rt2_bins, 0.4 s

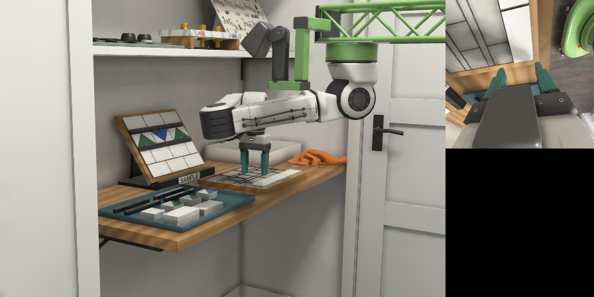R 682 -67 74, 0 0 -100, -100 -7 0, 63. Base. Camera -282 1457 438, 58 -80 -16, -81 -58 1

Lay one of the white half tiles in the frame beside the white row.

0 138 205 130 128 128 128 84 128 128 128
